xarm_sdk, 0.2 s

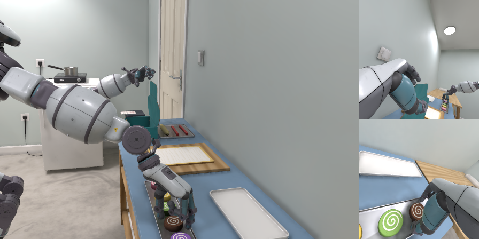R 727 -922 30, 1 0 -100, 64 -77 0, 45, tips 22 13 153, 21 103 154, 8 54 93. L 872 51 296, -29 -88 -37, -60 47 -65, 63, tips 21 -16 153, 30 -99 155, 6 -100 154. Base. Camera 459 -1631 531, 35 90 -26, 94 -35 3
right.set_servo_cartesian([726.6, -922.5, 29.7, 179.9, -0.5, 39.6])
right.set_gripper_position(323)
right.move_thumb(21.8, 13.0, 153.1)
right.move_index(21.0, 102.8, 154.3)
right.move_middle(8.5, 54.3, 93.0)
left.set_servo_cartesian([872.3, 51.0, 296.1, -119.6, -41.7, -177.5])
left.set_gripper_position(450)
left.move_thumb(21.3, -16.4, 153.2)
left.move_index(29.8, -99.5, 154.7)
left.move_middle(6.0, -100.1, 154.2)
base.move(0.0, 0.0, 0.0)

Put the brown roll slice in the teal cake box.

right.set_servo_cartesian([724.7, -922.2, 30.8, 179.9, -0.5, 39.6])
right.set_gripper_position(324)
right.move_thumb(21.7, 12.9, 153.1)
right.move_index(20.9, 102.9, 154.3)
right.move_middle(8.2, 54.3, 93.2)
left.set_servo_cartesian([872.2, 51.0, 296.2, -119.6, -41.6, -177.5])
left.set_gripper_position(453)
left.move_thumb(21.0, -16.2, 153.2)
left.move_index(29.7, -99.7, 154.7)
left.move_middle(6.0, -100.3, 154.2)
base.move(0.1, -0.1, 0.0)
